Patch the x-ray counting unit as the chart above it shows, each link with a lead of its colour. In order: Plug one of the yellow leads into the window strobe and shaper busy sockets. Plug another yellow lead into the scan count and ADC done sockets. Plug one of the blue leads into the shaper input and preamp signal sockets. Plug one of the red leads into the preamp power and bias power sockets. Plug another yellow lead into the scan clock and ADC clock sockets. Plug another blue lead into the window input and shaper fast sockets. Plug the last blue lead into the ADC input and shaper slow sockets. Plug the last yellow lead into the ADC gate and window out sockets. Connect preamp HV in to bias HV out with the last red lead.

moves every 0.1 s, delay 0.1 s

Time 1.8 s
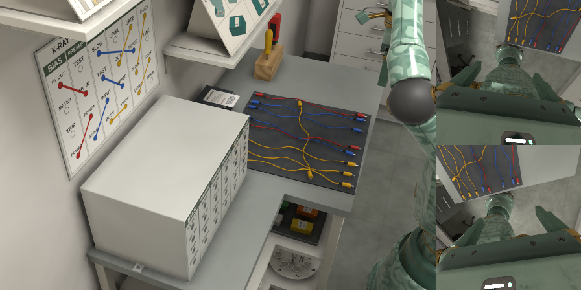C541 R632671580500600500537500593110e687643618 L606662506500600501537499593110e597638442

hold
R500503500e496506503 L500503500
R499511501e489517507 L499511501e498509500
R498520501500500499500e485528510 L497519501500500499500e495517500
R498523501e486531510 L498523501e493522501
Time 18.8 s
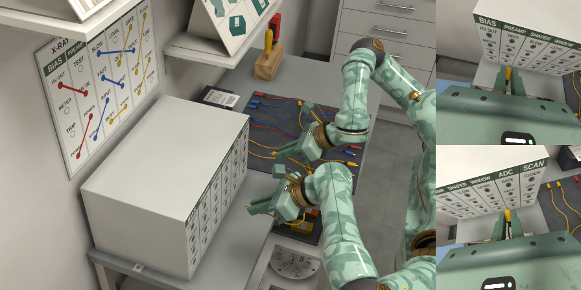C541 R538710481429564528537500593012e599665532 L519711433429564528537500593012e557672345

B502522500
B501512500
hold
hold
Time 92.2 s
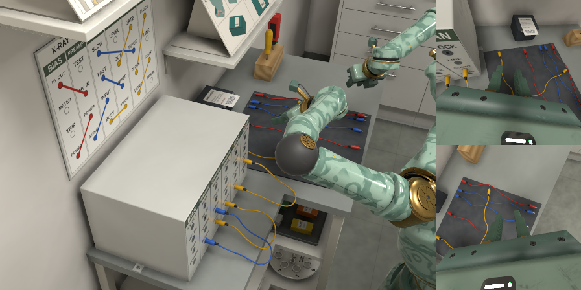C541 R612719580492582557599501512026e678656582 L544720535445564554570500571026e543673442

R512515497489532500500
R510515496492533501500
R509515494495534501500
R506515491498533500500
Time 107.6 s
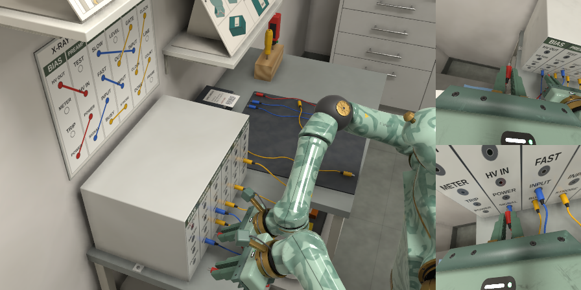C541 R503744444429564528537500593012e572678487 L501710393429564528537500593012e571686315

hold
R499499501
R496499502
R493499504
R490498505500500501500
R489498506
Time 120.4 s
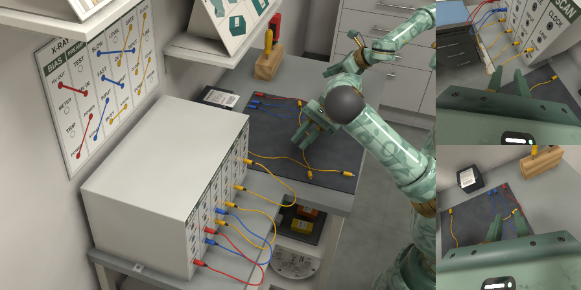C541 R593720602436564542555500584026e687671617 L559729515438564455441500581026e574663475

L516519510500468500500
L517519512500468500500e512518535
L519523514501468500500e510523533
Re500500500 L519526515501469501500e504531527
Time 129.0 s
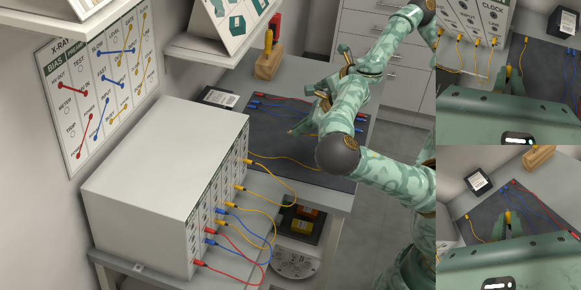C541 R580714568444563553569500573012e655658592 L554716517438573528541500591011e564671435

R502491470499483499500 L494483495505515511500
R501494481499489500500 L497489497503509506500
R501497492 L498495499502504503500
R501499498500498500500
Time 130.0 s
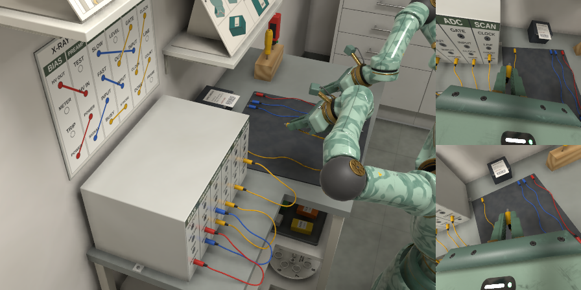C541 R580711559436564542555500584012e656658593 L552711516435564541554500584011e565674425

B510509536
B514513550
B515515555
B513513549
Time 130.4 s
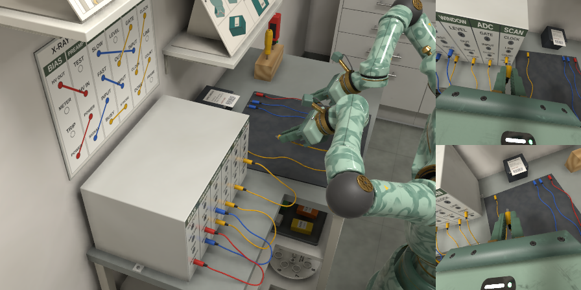C541 R566711545432564534545500589012e642658588 L543711499431564534544500590011e566674413

B509509534
B505504516
hold
hold
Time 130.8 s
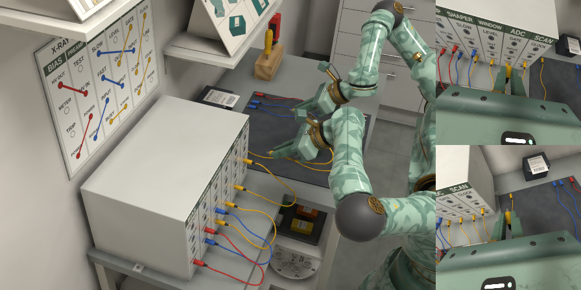C541 R557711534429564529537500593012e625658582 L538711486428564528537500593011e568674399

L501499500
hold
hold
hold
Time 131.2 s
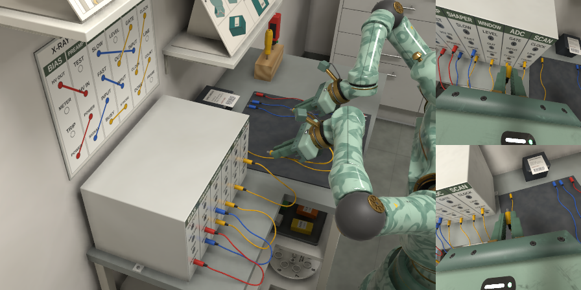C541 R557711534429564529537500593012e625658582 L538711486428564528537500593011e568674400

hold
R497501495 L499499495
R492503490 L496499490
R485506480 L492499480
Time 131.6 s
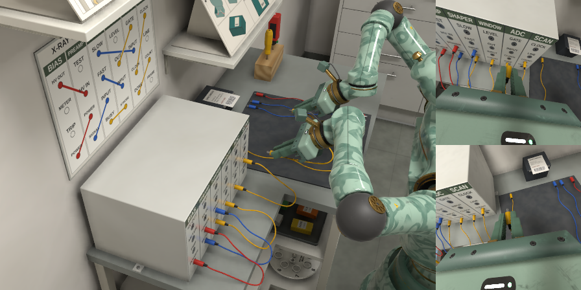C541 R556711532429564529538500593012e624658580 L538710484428564528537500593011e569675398

R478508472 L489499472
R472510464 L486499464
R468511461 L485499461
R467512463 L485498462
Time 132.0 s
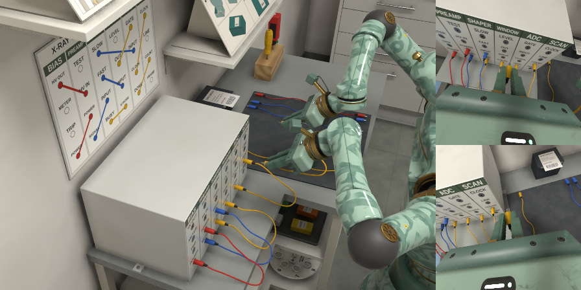C541 R545716519430565529538499592012e614661565 L532710471429564529537500593011e575684384

R468512470 L487498467
R472510481499499501500 L491499477
R477509490 L494499486
R484506498 L498499494
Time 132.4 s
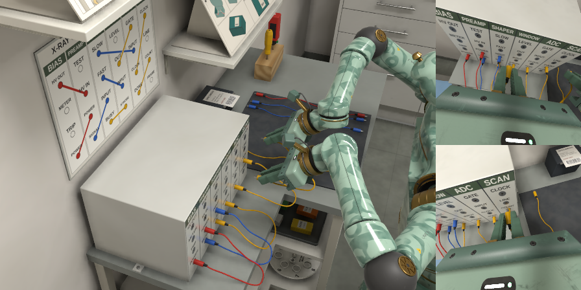C541 R533720510429565529538500593012e607668555 L528710461428564528537500593011e581690376

R491503501 L500499498500500499500
R496501502
hold
hold
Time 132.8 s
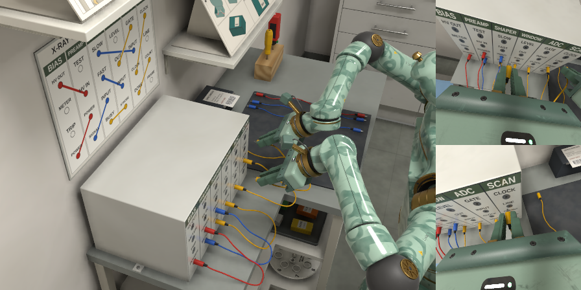C541 R530721510429564528537500593012e606670554 L528710460429564528537500593011e581691376

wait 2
R499498501
R496498502
R493498504500500499500
R490498505
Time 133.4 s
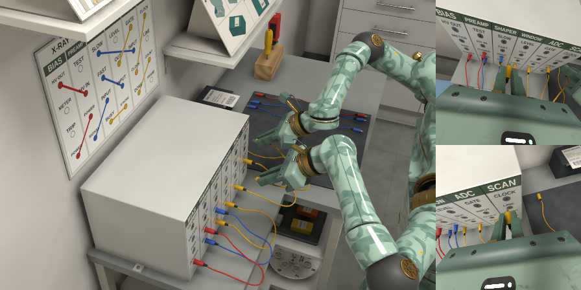C541 R528721511429565528537500593012e606670554 L528710460429564528537500593011e581691376

R490497506
R490498505
R491499504
R492500503
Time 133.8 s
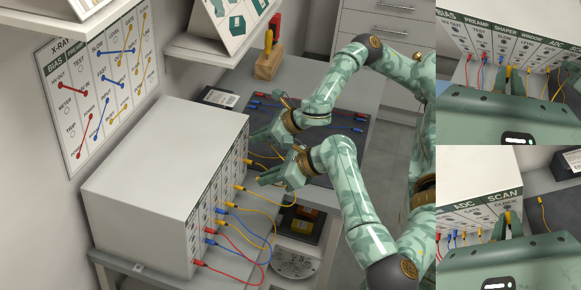C541 R524720513430565529537500593012e605672554 L528710460429564528537500593011e581691376

R493500503
R491499503
R491500503
R492500503
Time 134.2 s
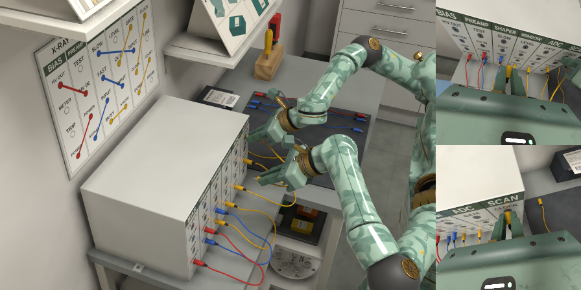C541 R522720514430566529538499593012e605672554 L528710460429564528537500593011e581691376

R492500503
hold
hold
R499499500e499502502
R502499499e500501503
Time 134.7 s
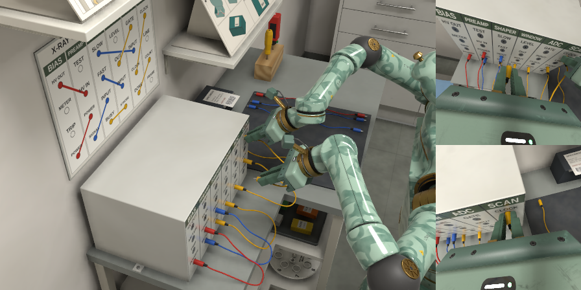C541 R521720515430566529537499593012e605673554 L528710460429564528537500593011e581691376

hold
hold
hold
hold
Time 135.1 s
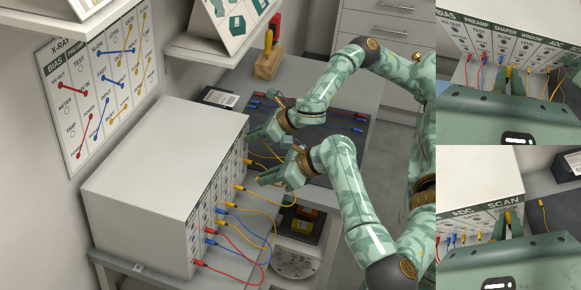C541 R521721515430565529537500593012e605673555 L528710460429564528537500593011e581691376

hold
R502499499500500500514
hold
hold
hold
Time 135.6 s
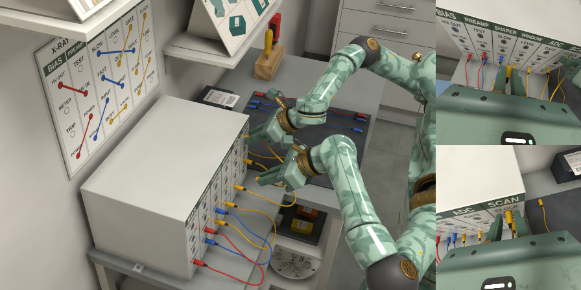C541 R522720514430565529537500593026e605673554 L528710460429564528537500593011e581691376

R501499500
R503496499
R507493497 L501500500
R512488495 L502503504
R518484494 L503507510
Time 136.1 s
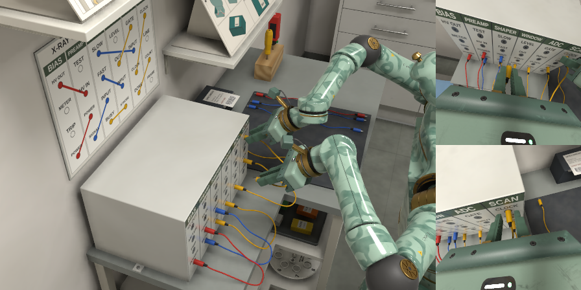C541 R524719513430565529537500593026e606671554 L528710460429564528537500593011e581691376

R524481498 L505514518
R529480504 L507520526
R532481513 L509526534e479487526
R534483522 L510529538
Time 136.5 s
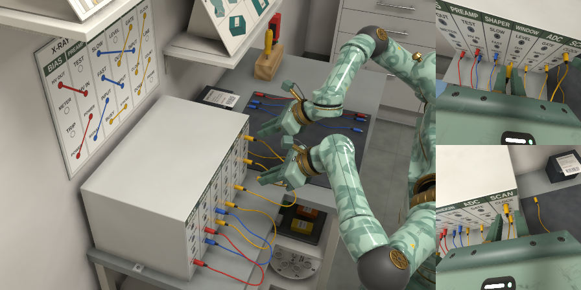C541 R534711513429565528537500593026e612663559 L530717469429564528537500593011e574687384

R537485530500500500500 L511531540
R537488533 L510531538500501500500
R535489532e525491536 L505529534
R530490528 L499527528
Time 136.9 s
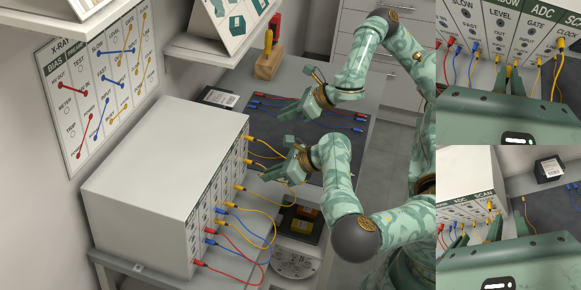C541 R548705525429564528537500593026e622657574 L533730485429565528537500593011e563685400

R522493520 L491524520
R514495513 L485519514
R507497506 L482515509
L483513507500500501500
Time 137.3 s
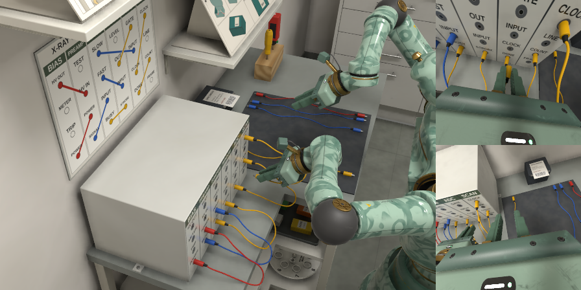C541 R557703533429565528537500593026e628655581 L529739493429565528537500593011e558688408

L488509504
L493505502
R501500500500500501500 L497501501
hold
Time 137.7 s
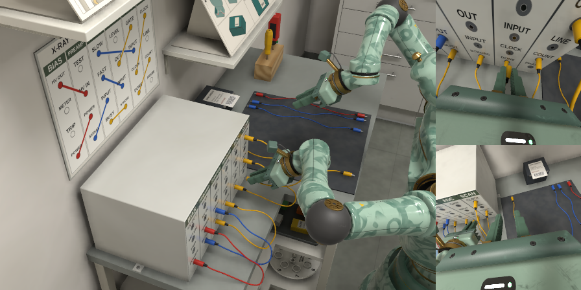C541 R557703533429565528537500593026e628655581 L524743495429564528537500593011e557690410

hold
hold
R500499499
hold
hold
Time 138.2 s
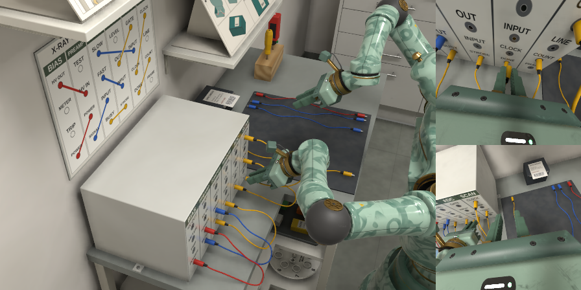C541 R557703533429564528537500593026e628655581 L524743495429564528537500593011e557690410

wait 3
L500500499
hold
hold
L501499500
hold
hold
L498499500
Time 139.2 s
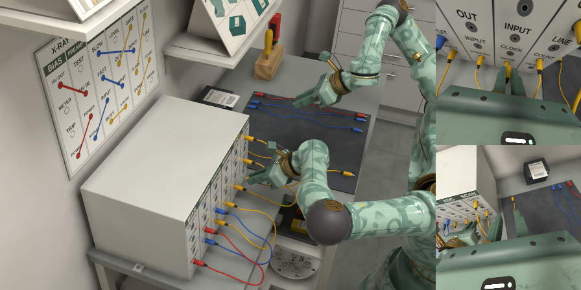C541 R557703533429564528537500593026e628655581 L524743494429564528537500593011e557691409

L495498501
L491498502
L489498503
L488498503
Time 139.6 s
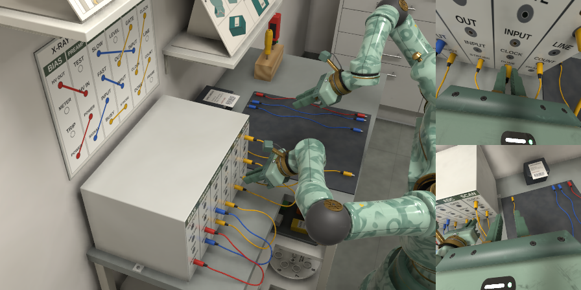C541 R557703533429564528537500593026e628655581 L520743495429564528537500593011e557691410

L490498504
L491499504
L491500504
L491501504
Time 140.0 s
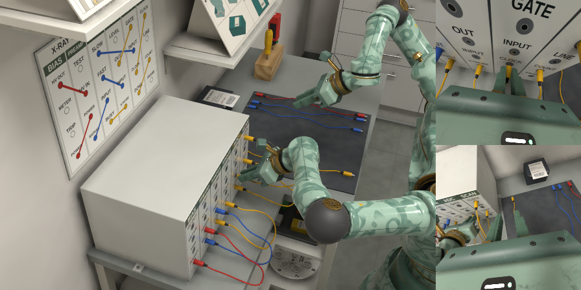C541 R557703533429564528537500593026e628655581 L517742496429565528537500593011e557691411

L491501504
L492501503
hold
hold
L499500500
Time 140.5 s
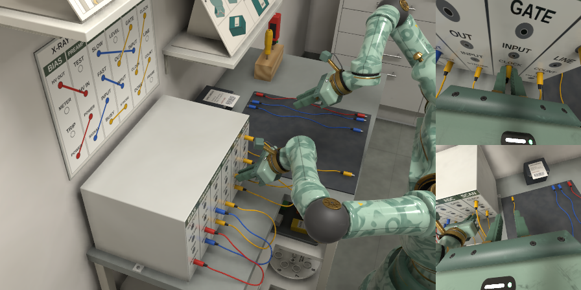C541 R557703533429564528537500593026e628655581 L516742497429565528537500593011e556691411

L502500499
L503499499
hold
hold
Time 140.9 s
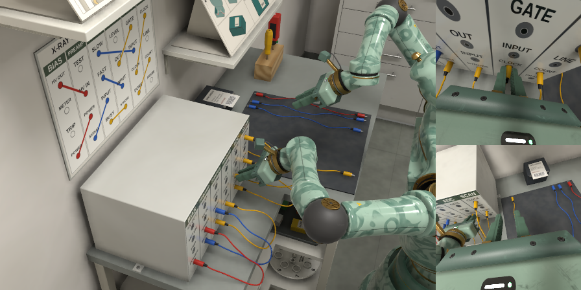C541 R556703533429564528537500593026e628655581 L516742497429564528537500593011e556691411

L502499500500501500515
hold
L502499499
hold
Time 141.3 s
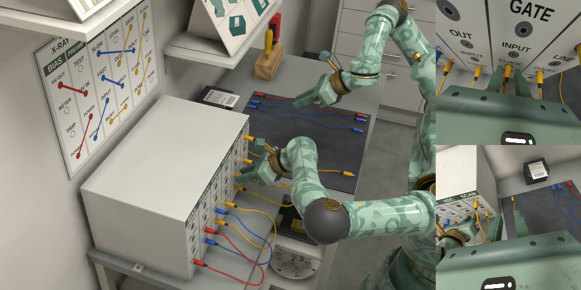C541 R557703533429564528537500593026e628655581 L516742497429564529538500593026e557691411

R502500502 L502499499
R503501506 L505496498
R506502512 L511490496
R509504519 L516484494
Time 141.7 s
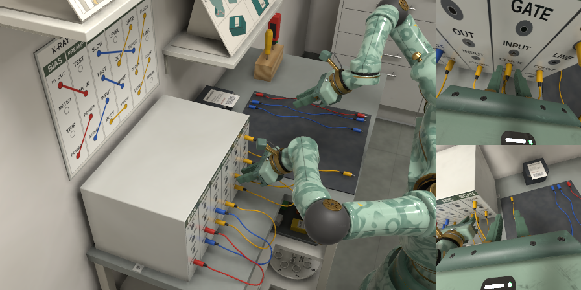C541 R558703535429564528537500593026e629656583 L519740496429564529538500593026e557690410

R512505526 L522478493
R514507532 L526471493
R514507535 L528463494500499500500
R515507536 L529458496
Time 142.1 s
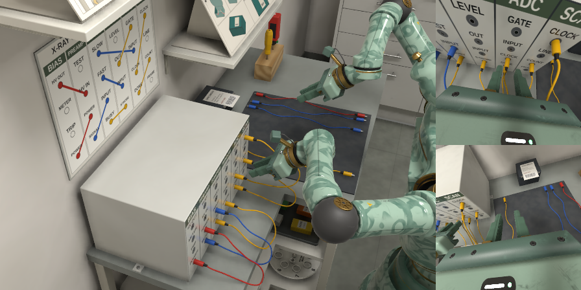C541 R563706548428564528537501593026e637659595 L528729493429564529538500593026e561683406

R514508533 L528456499
R513507529 L526459500
R510505523 L520467500
R507503515 L513478500
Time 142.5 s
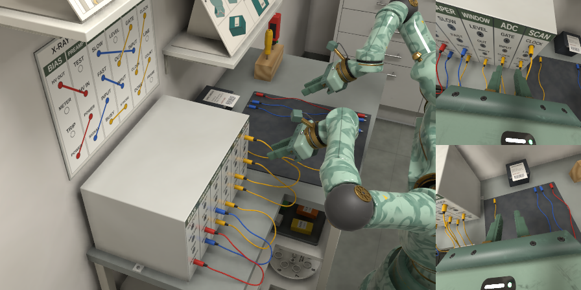C541 R568709560428564528537501593026e646663605 L539713492429564529538500593026e565674406

R504502509 L508487500
L503494500500500499500
hold
hold
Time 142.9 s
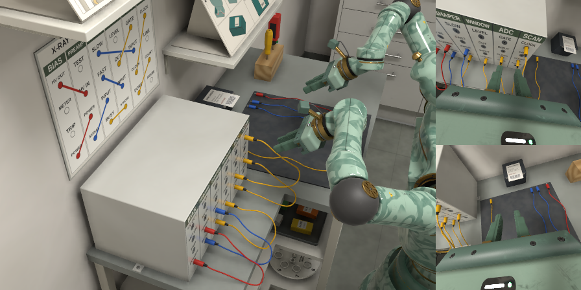C541 R569710562429564528537501593026e648664606 L541710492429564529538500593026e566672406

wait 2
B500499500
B501492493
B502478481
B502462468
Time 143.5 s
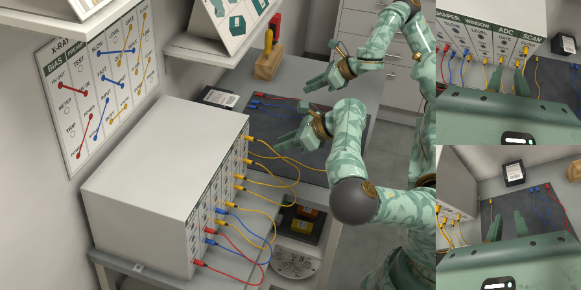C541 R570709565429564529538500592026e652664611 L541710495430564530539499592026e566672413

L503499505 B503451459
R502499503500500500500 B503447456
B503449457
R500499497 B502455462
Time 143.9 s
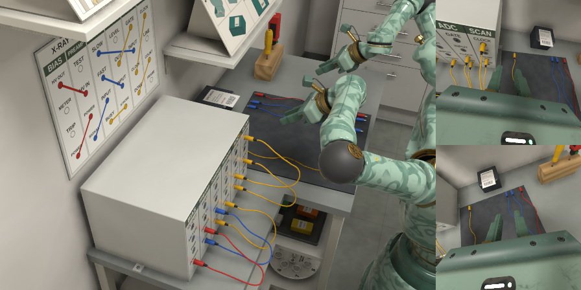C541 R588710597433564537549500587026e675664632 L551710531433565538549500587026e566672447

B502469473
B501484487
hold
hold
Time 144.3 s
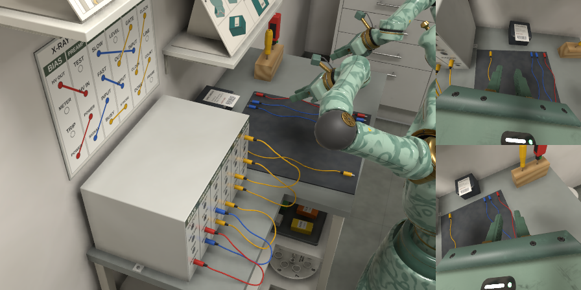C541 R600710614436564541554501584026e685664640 L559710550436564541555501584026e567672460

hold
hold
hold
hold
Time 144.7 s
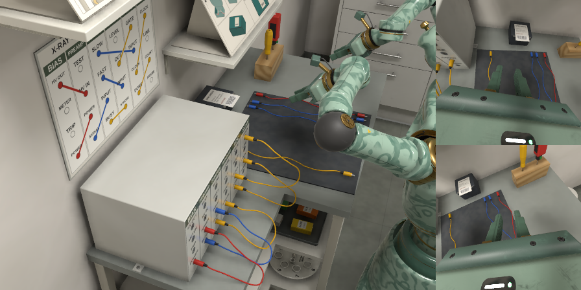C541 R599710613436564541554500584026e685664640 L558710550436564542555500584026e567672460

hold
hold
R502500499499503499500 L498502502500499500500
R503501498499508498500 L495506505500497500500
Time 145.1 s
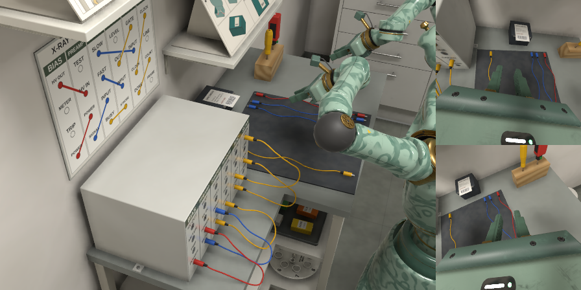C541 R599710613436565542555500584026e684664640 L558710549436564542555500584026e567672460

R504503497497514496500 L491511509500494500500
R507503498496520495500 L487515513500492501500
R510502498494526494500 L485518515500491501500
R513501498492530494500 L486517515500491500500
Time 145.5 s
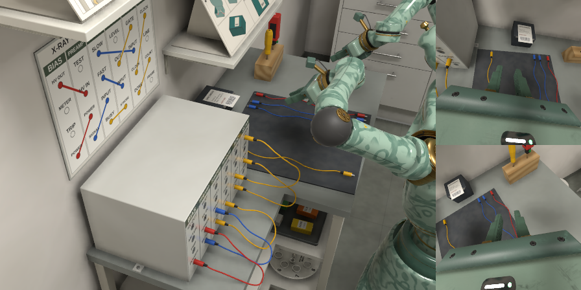C541 R601711612451570551572500569026e677658633 L553715554432564535547500588026e565672469

R514500498491531494500 L489513511500493500500
R514499499491531495500 L493508507500496500500
R514499499491532496500
R514500498490531498500 L500500500
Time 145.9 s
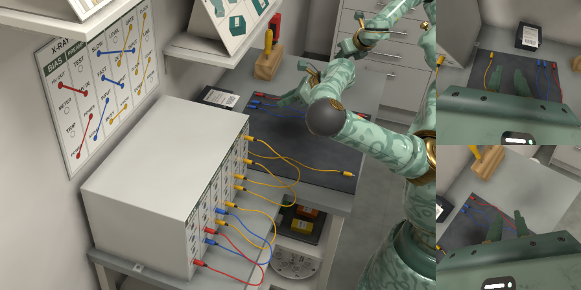C541 R607711612482580557595500531026e670655626 L549720558430565529539500592026e564673475

R514502497491531499500
R513503496492531500500
R512505494494532500500
R511507492496532500500
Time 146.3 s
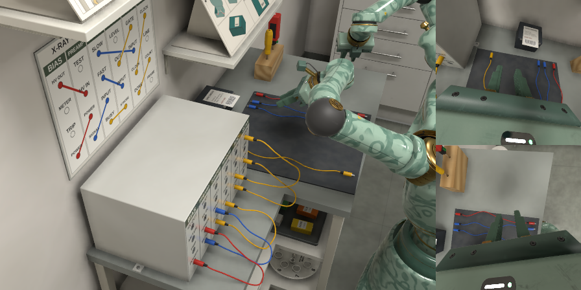C541 R611712611504586550600500491026e667655625 L549720558430565529539500592026e564673475

R509509490498532500500
R508511488499532500500e483513501
R507514486500533500500
R506516485501533500500
